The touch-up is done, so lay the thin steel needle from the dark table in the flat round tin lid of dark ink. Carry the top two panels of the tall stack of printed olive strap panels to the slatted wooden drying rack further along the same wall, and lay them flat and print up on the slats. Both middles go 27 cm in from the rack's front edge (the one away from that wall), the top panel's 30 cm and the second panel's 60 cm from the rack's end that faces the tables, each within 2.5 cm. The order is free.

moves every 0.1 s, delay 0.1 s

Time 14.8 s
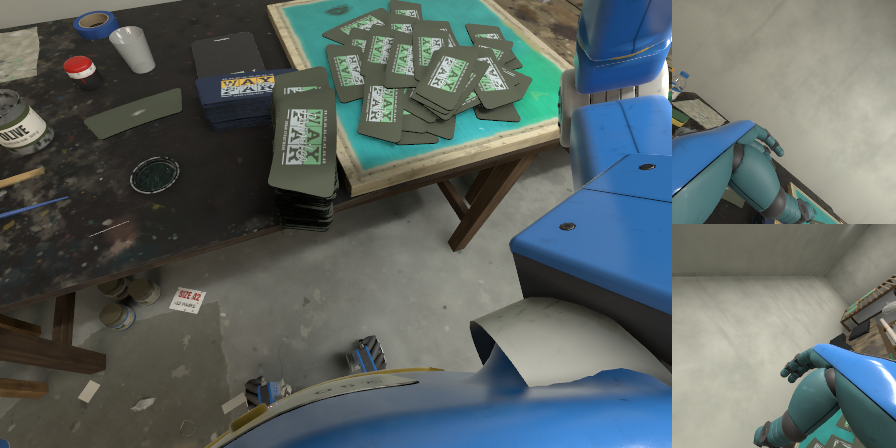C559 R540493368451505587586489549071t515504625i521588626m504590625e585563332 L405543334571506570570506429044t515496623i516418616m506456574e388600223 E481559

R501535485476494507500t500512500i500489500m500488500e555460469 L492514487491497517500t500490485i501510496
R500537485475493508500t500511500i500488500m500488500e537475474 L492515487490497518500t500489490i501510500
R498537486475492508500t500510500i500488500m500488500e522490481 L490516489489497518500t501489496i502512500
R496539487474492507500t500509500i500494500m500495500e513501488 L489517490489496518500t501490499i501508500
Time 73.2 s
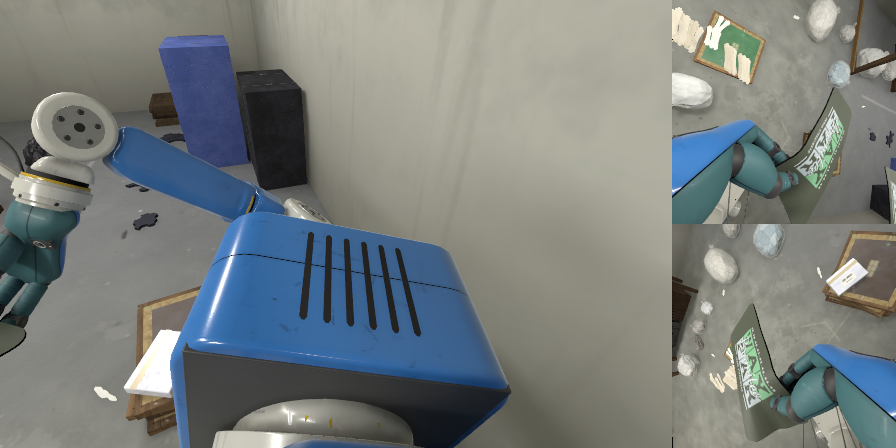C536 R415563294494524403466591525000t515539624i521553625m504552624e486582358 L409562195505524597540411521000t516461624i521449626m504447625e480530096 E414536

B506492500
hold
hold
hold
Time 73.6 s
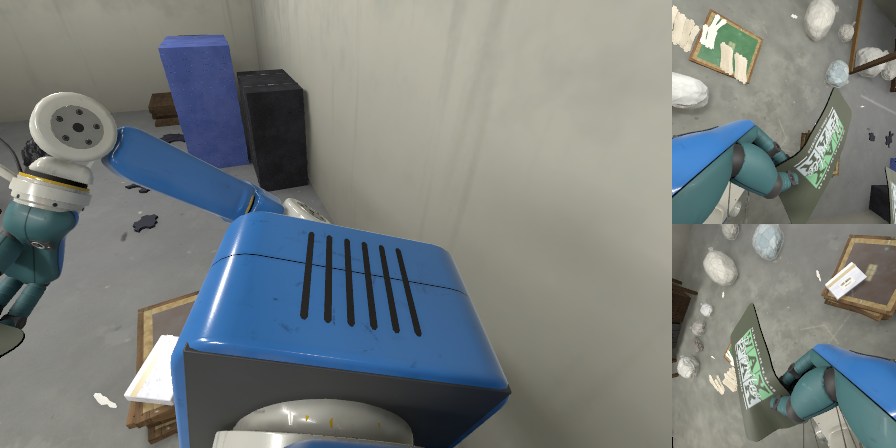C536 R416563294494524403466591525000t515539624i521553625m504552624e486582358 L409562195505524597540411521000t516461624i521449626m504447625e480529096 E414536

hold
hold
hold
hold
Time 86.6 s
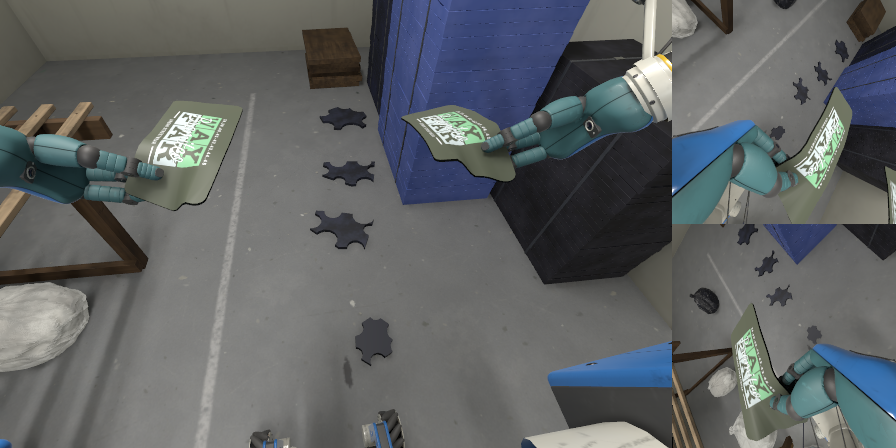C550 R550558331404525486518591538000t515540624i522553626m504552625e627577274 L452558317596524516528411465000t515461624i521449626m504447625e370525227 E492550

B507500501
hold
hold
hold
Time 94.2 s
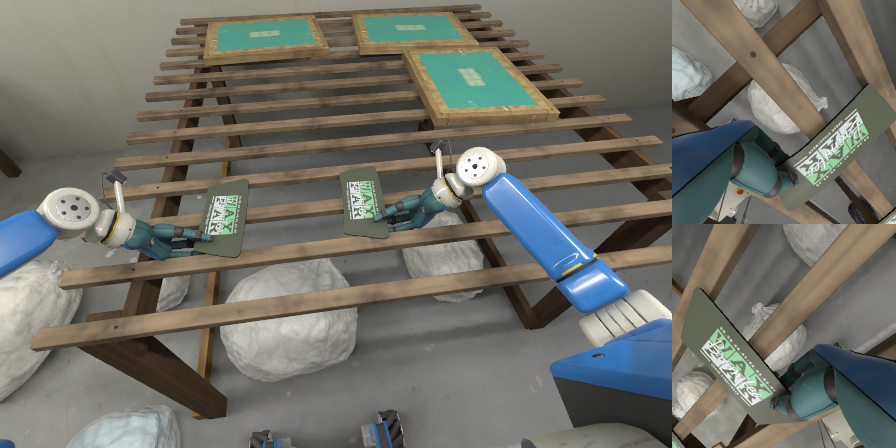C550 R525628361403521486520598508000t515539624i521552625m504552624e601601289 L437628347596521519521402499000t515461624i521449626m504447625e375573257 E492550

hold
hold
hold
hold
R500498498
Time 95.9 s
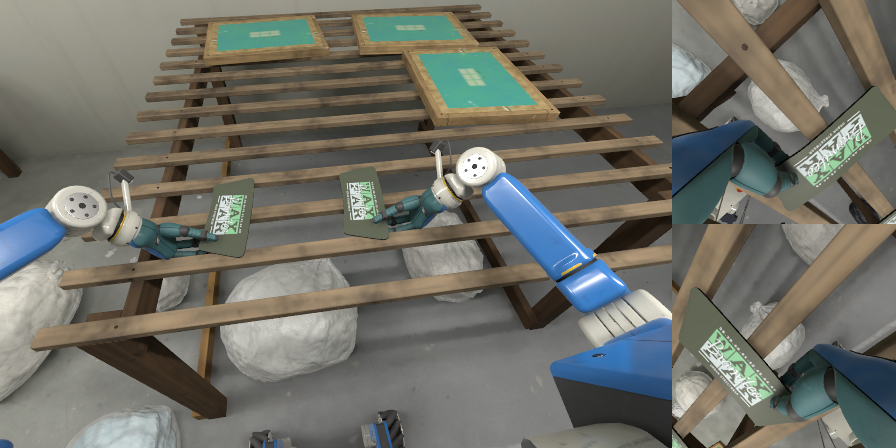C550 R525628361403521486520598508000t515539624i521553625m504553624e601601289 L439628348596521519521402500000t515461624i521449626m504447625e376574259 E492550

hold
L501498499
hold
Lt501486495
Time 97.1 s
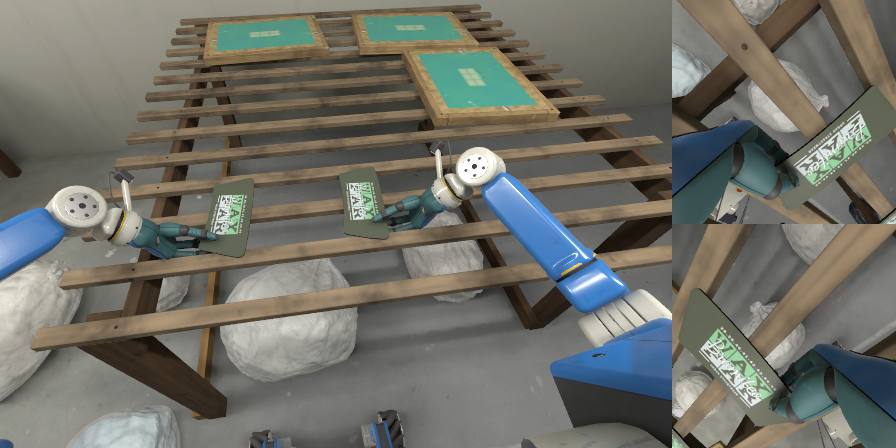C550 R525628361403521486520598508004t515536624i521556625m504555624e601601289 L439628348596521519521402500004t515464624i521446626m504444625e376574259 E492550

Rt500494500i500507500 Lt500505500i500490499
Rt500498500 Li500497499
Li500501500
hold
Li500501500
hold
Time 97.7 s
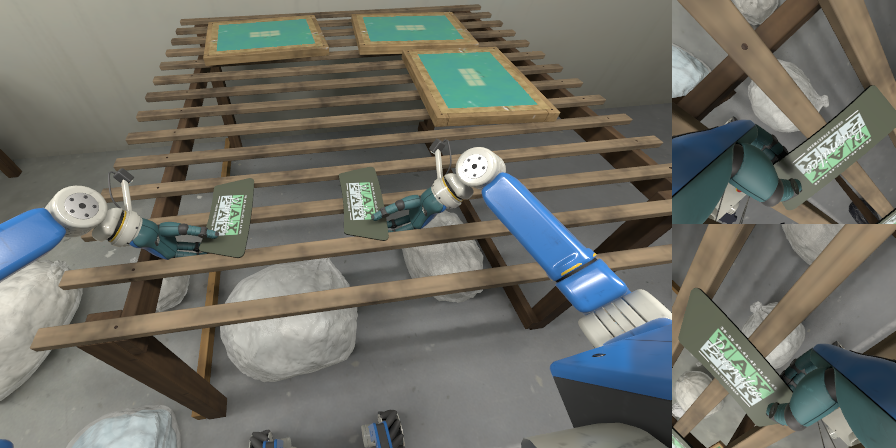C550 R525628361403521486520598508020t515529624i521565625m504564625e601601289 L439628348596521519521402500020t515471624i521435626m504436625e376574259 E492550

hold
R509499501 L491499498
R519498502 L482498497
R524496502 L477496496
R523493502500500498500 L477492495500500502500
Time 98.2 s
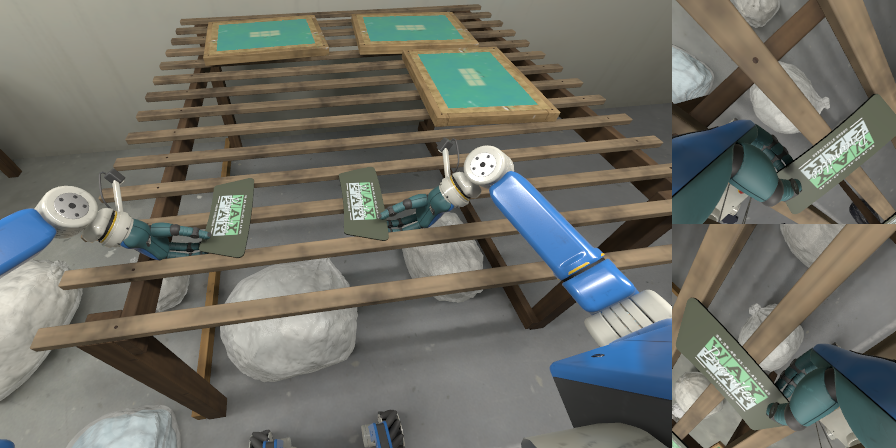C550 R530628362403521486520598508020t515529624i521565625m504564625e603601289 L434628347596521519521402500020t515471624i521436625m504436625e375574258 E492550

R521479502500500494500 L479479496498501506500
R518464503500500489500 L482465497497501511500
R517455502500500486500 L485455497496501514500
R515453501500500485500 L486453497495501514500
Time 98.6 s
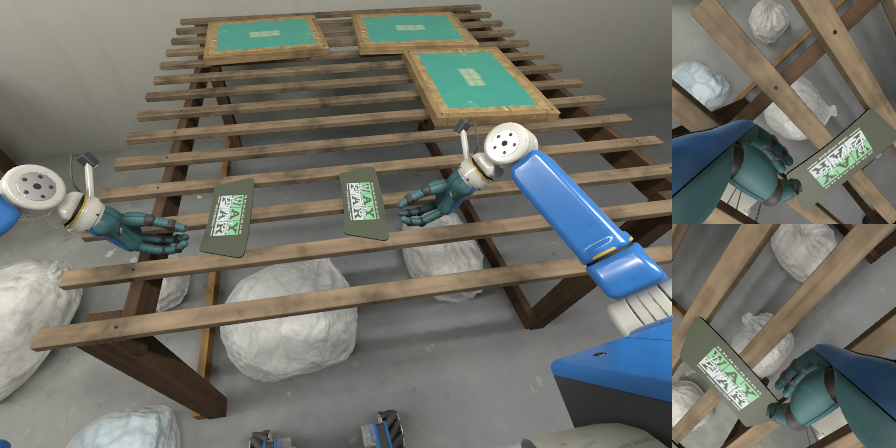C550 R538618363406532486531595508020t515529624i521565625m504564625e608595290 L426619345593532518532405503020t515471624i521436625m504436625e373566256 E492550

R512461501500500488500 L489460498496502511500
R508473501500500491500 L492472499498502508500
R504485500 L496485499499501505500e500489503
Le500495501
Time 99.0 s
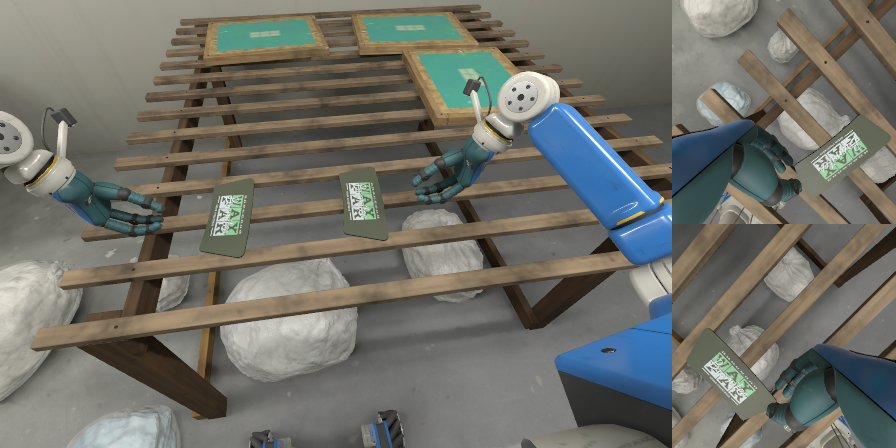C550 R543605364413547487546588508020t515529624i521565625m504564625e611584296 L421605345587547514546412507020t515471624i521436625m504436625e371555258 E492550

hold
R500499499500500500500
R500499499
hold
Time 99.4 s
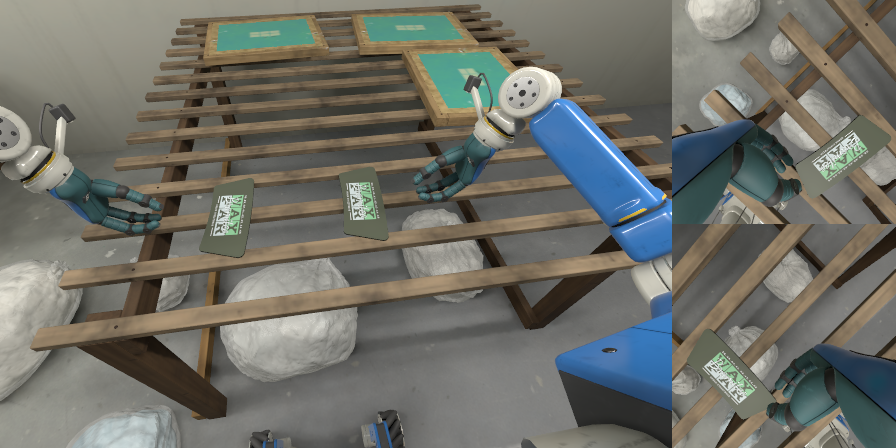C550 R543604364413547487546588508020t515529624i521565625m504564625e611583297 L421604345587547514547412507020t515471624i521436625m504436625e371554258 E492550

hold
hold
hold
hold
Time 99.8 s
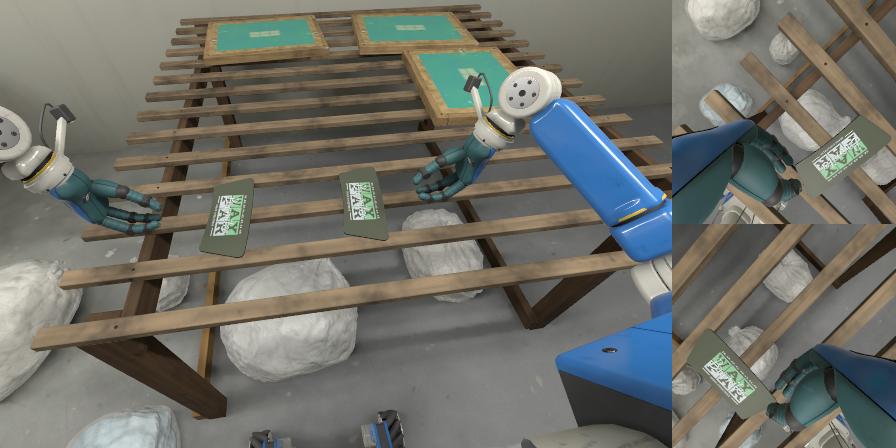C550 R543604364413547486546588508020t515529624i521565625m504564625e611583297 L421604345587547514547412507020t515471624i521436625m504436625e371554258 E492550

done
